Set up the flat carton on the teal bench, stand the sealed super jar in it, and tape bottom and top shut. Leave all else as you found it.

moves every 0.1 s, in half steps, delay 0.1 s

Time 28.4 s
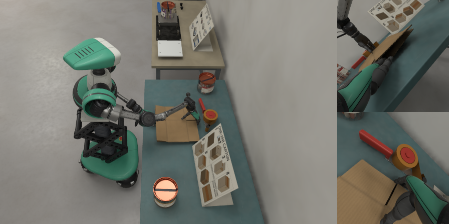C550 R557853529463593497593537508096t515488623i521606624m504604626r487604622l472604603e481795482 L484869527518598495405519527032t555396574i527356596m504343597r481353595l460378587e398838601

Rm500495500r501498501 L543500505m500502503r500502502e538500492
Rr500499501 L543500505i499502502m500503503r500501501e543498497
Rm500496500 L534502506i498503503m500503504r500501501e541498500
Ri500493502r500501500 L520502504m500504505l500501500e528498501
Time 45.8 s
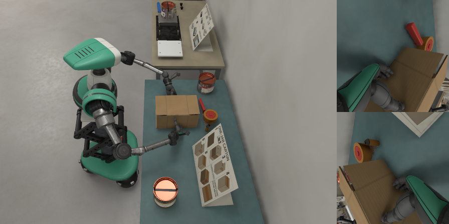C550 R534841511493500600542590503084t515497625i521596625m504596625r487596622l472597606e449802428 L530841567508501400458409495083t515503624i521404626m504406625r487403622l472403606e436801642

R493468512501500513500 L498466484497502512500
R492452509499498522500 L497450481496502520500m500497501
R491444507500498530500 L494442478494502530500m500498501
R488446502500500537500m499499502 L492444473494502534500t501502500
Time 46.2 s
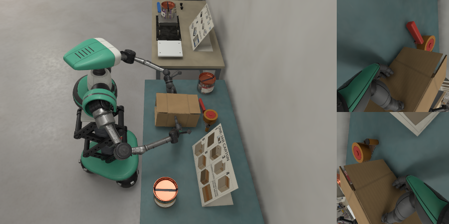C550 R533832510494500600529596501084t515498624i521596625m504597625r487596622l472597606e451798426 L529833566508501400472404497082t514501624i521404626m504403625r487403622l472403606e439797643

R486452496500500537500 L489450469495502537500
R483456493500498537500t501501501 L489456465495502537500e531476489
R482460490501498538500m500498501 L488458462493502536500m500500501e532478486
R479464489501500538500m500498501 L487462460493504536500t501502500m501501501
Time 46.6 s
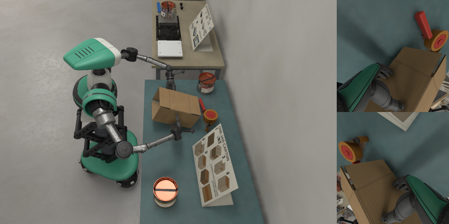C550 R531824506494501600502600499083t515498625i521596625m504597625r487596622l472597606e453793425 L527824562507502400499400498083t515501625i521404626m503402625r487403622l472403606e444791642

R478466486501500538500t501500500m500499501 L486464457493504536500
R477470483501500538500t500503500i500498500m500499500 L483468454493502536500m501501501l500499499
R477474482501500538500t500508501i500495501m500498500e505484498 L483472454495502537500t500497500i500502500l500501500
R477478482503500538500t500510501i500494501m500497500 L483474454494502534500t500491501i500504501m500503501
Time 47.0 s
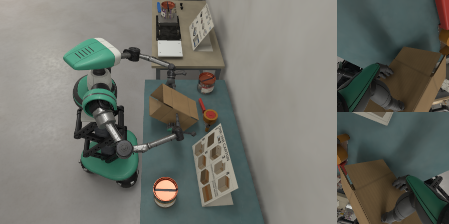C550 R527818500496501600475597498083t516498625i521594626m504597625r487596622l472597606e454789424 L524818556505502400526403500084t515502625i521405626m504401625r487403622l472403606e449789638

R477482482501500538500t500508501i500497501 L483478454494502534500t500489501i500505501m500504500
R475486483501500538500t500506500i500497500 L483484454495502537500t500491501l500499500
R477488483502500536500t500505500i500498500 L483488454497502538500
R478492484502500536500m499498500 L483492454495502537500t500494501i500501500
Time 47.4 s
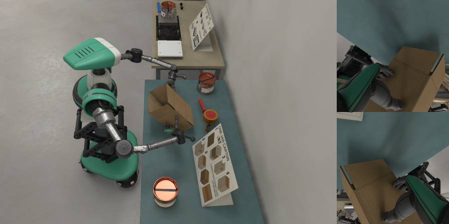C550 R522815493497500600450586498081t516499625i521594626m505597625r487596622l472597606e454788423 L520815549504501400551414501079t515498625i521408626m503400624r487403622l472402606e454788633

R478496484501500538500t499503500i500499500 L484494456496502535500t501496500m501505501
R480500487501500538500t499502500 L487498460498502536500i500501500
R482504490501498538500i499500500m500499501 L488502462497500538500t500497500
R485508494501498538500t499501500 L489506465495500537500t500499500i500499500
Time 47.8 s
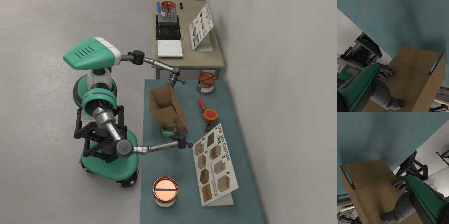C550 R519815487498501600428570498081t516499624i521594625m504596625r487596622l472597606e455788424 L517815543502501400572431501079t515497625i521408626m504399624r487403622l472402606e458790627

R486512496502500536500i500501500 L491512470496500535500t500501500
R488520502502500536500t499500500 L494520473498500536500i500498499m500505501
R493530506502500536500 L495530476498498536500t500502500
R496534509502500527500 L497532481497498527500t500502500m500504501
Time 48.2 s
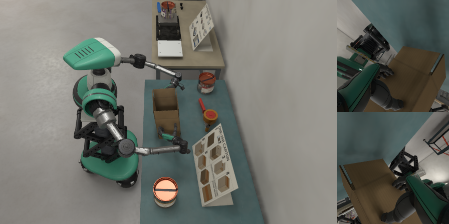C550 R517820484498500600412548498082t516499624i521594625m505596625r487596622l472597606e457791427 L516820540501501400588452501080t514499625i521407626m504401624r487403622l472402606e461793619

R497530512503500514500 L500528485496498514500t501502500i500499500e507510479
R499518513502500505500 L500518485i500499500
hold
R500502515
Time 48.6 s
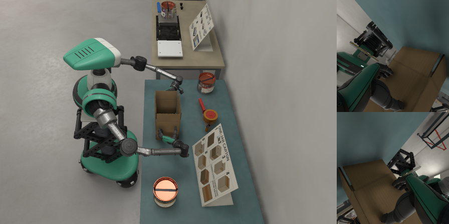C550 R516824484498500600409542498083t515497624i521595625m504594624r487596622l472597606e459793430 L515824540501500400591458500081t514501625i520406625m502404624r487403622l472402606e462794617

L501502487500496500500t501500500
hold
Rt500502501
hold
R500498500501500494500 L502500501499498493500
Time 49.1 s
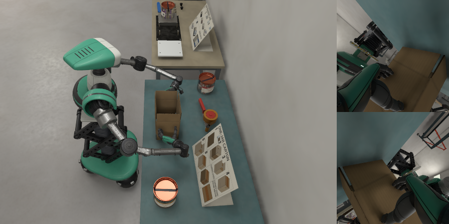C550 R516824484498500600409542498083t515497624i521595625m504594624r487596622l472597606e459793430 L515824540501501400591458500082t514502625i520406625m502404624r487403622l472402606e462794617

R501494483502500486500 L501496518498498484500
R500488470501502468500t500501500 L501490533499496467500i500499500
R500486465502502449500i500501500m500501500 L498484536500498448500t500501500i500499500
R499482467503500438500t500499500e456464455 L497482533502500440500
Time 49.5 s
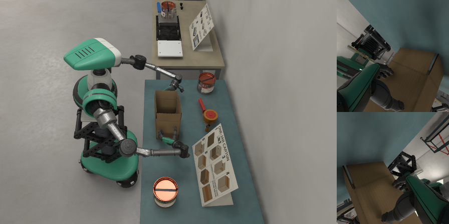C550 R517822479498499600421562499082t515498625i521595625m504595625r487596622l472597606e454790425 L516822545502500400579438501083t515502625i521405625m504404625r487403622l472402606e458793625

R500484470501500437500 L497484532501500437500
R500484470501500437500 L500486530501500437500
R499486471501500437500 L500486530501498437500
R501488478500500454500 L499486522502498455500e467488540
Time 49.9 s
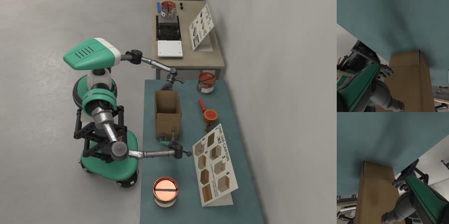C550 R517820473498499600453588500084t515497625i521596625m504596625r487596622l472597606e444782416 L516819550502500400547412501084t515503625i521404625m504404625r487403622l472402606e449791638

L498494510502500481500
hold
hold
R500500500 L501500498
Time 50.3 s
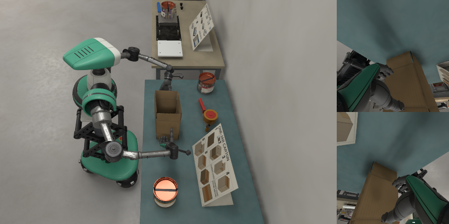C550 R517819471498500600466594500084t515497625i521596625m504596625r487596622l472597606e442780415 L516819553502500400534406501084t515503625i521404625m504404625r487403622l472402606e447790640

hold
L498498499
R496498500 L498498499
R496498500
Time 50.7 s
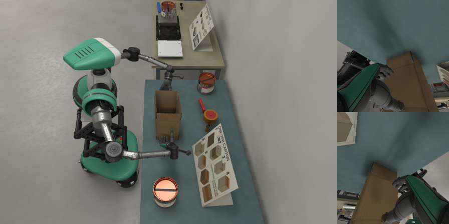C550 R516818471498500600466594500084t515497625i521596625m504596625r487596622l472597606e442780414 L515818552502500400534406501084t515503625i521404625m504404625r487403622l472402606e447790640

R496498498
hold
hold
hold
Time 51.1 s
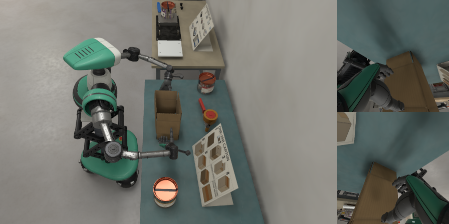C550 R516818471498500600465594500084t515497625i521596625m504596625r487596622l472597606e441780414 L515818552502500400534406501084t515503625i521404625m504404625r487403622l472402606e447790640

R500490500501500498500e497496501 L498490499e495504496
R499474502e495490502 L498474499e491502490
R497458501e494482504 L498458499499500497500e490492483
R498448499e495476507 L497448501e489484480
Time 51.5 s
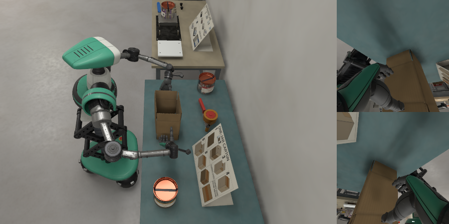C550 R516813471498499600466594500084t515497625i521596625m504596625r487596622l472597606e441778415 L515813552502500400534406501084t515503625i521404625m504404625r487403622l472402606e446789638

R500448500e497474507 L498446499e492476479
R500458500e497476507 L500458500e493474480
R500462500e497476507 L502462501e493474482
R502462501e499474508 L500462500e494472482
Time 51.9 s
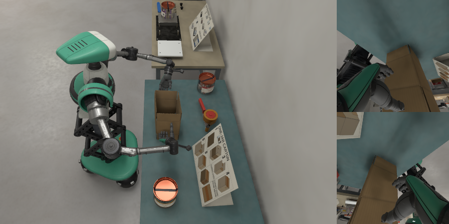C550 R516803471498499600466594500084t515497625i521596625m504596625r487596622l472597606e440772416 L515803552502500400533406501084t515503625i521404625m504404625r487403622l472402606e444784634

R502462501e499476508 L500462500e494472482
R500464500e498478510 L500466500e493476480
R499472502e497482512 L500472500e493480475
R500484500e499490513 L500486500e494490478
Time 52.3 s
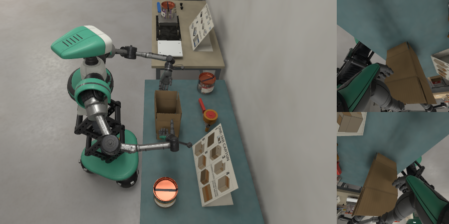C550 R516795471498499600466594500084t515497625i521596625m504596625r487596622l472597606e440767419 L515795552502500400534406501084t515503625i521404625m504404625r487403622l472402606e443779630

R500498500e499500508 L500498500501500503500e497500486
Re499506502
hold
hold
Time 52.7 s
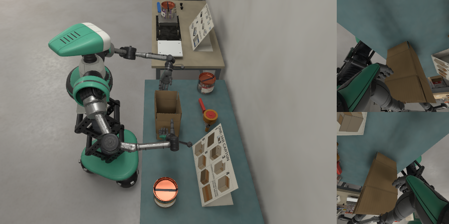C550 R516795471498499600466594500084t515497625i521596625m504596625r487596622l472597606e440768420 L515796552502500400535406501084t515503625i521404625m504404625r487403622l472402606e443779628

R500496500500500496500t500499500i500501500m500502500r500502500l500501499 L500492500500500496500
R500498496501500472500i500502500 L495476502496506474500
R501498492503498447500t500497500i500503500m500503500r500504500l500503499 L491458507494512452500
R501496492502496434500 L490446509494512443500
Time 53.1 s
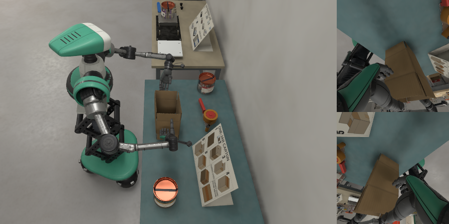C550 R516795470497499600485599501087t515496625i521598625m504598625r487598622l473595607e436766417 L514791553497498400517402502084t515503625i521404625m504404625r487403622l472402606e440779630

R501498492503498432500t500497500i500503500m500503500r500503500l499506497 L491446507493512440500
R504498491503498432500t500498500r500502500 L491446507493514440500
R504498491503498432500t500497499i500503500m500503500r500503500l500504498 L492448508492514442500
R503498493503498432500 L492448508492514442500
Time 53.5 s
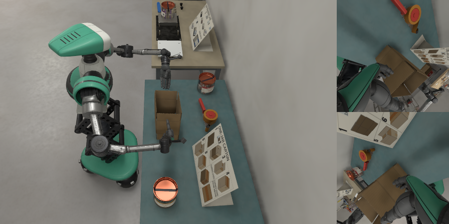C550 R517795469494499600536593503095t515492624i521602625m504601625r487602622l472599605e426762412 L512779555486496401474404507084t515503625i521404625m504404625r487403622l472402606e435780635

R503500493505496433500t500497499i500502499m500503500r500503500l500504498 L493452506494514443500t500499500i500501500m500501500r500501500l500501500
R504498495505496433500m500503500 L494458504498514445500t500496500i500503500l500501501
R505498498503498432500i500502500r500502500l499502499 L495464502507516449500t500499500i500502500m500502500r500502500l500499500
R504496502503498432500t500498500i500503500m500503500r500502500l499502499 L496468498524516458500t500496500i500505500m500505500r500505500l500504502
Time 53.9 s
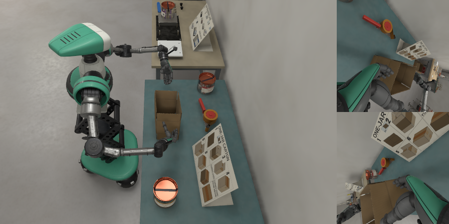C550 R518795467492500600577564507096t515489623i521604624m504605626r487605622l472603603e418772414 L510771556474504403439422513079t515500625i521407625m504405625r487404622l472403606e433780637

R505494504502494434500m500502500 L497474497540516467500t500494500i500505500m500508500r500508500l500508503
R505492509499486436500 L497480492549516471500t500491500i500505500m500505500r500505500l500510503
R505492513494480437500 L498486490551514472500t500495500i500507500m500506500r500506500l500505501
R508490517493476436500 L500490489552514470500t500492500m500505500r500505500l500506500
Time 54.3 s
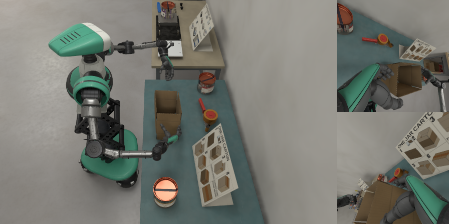C550 R519793469482508598597515517096t515488623i521605625m504606626r487607622l471605602e419785423 L510768555469547417421439495064t515492625i521415625m504413625r487413622l472413609e440771637

R507488520493476436500 L498492488552514470500t500490500i500507500m500507500r500507500l500507500
R506486522490478437500e543518531 L497492488551514472500t500490500i500510500m500511500r500511500l500510500
R505486524490478437500e543512527 L496492485551514472500t500490500i500512500m500512500r500512500l500506500
R504484526491476435500e547510529 L496492485552514470500t500491500i500512500m500512500r500512500l500505500
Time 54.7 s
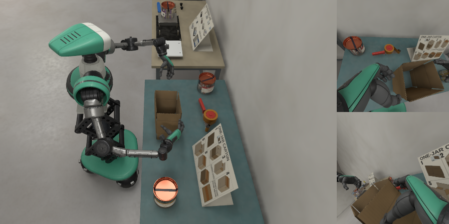C550 R520791473474524594592477532096t515488623i521604625m504606626r487607622l471605602e428790430 L509767553474576441410458486043t515482625i521425625m504424625r487424622l472423609e448761634

R504486526493476436500e548508531 L496496485552516470500t500495499i500502500m500501500r500505500l500505500
R506484527492478438500 L496494485551516472500t501485496i500507498m500503499r500505500l500507500
R504484526492478438500 L496496485551514472500t500498500i500504500m500504500r500504500l500504500
R502486527490478437500 L494498484549514471500t500495501i500510500m500511500r500509500l500507500
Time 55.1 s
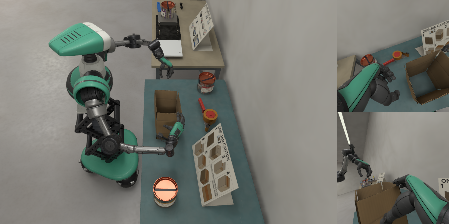C550 R521789480475544586560438550096t515488623i521604625m504606626r487607622l471605602e438791436 L509767551491598482402488486024t515471623i521434625m504431625r487433622l472429609e454752628

R502486527490478437500 L493498486547514472500t499495502i500509501m500511501r500510500l500511500
R502484527490476437500 L495498491531510483500t500498500i500501500m500501500r500505500l500506500
R502484527493476436500 Lt501486496i500507498m500503499r500504500l501506500
R503486528493476436500 Lt500497500i500503500m500504500
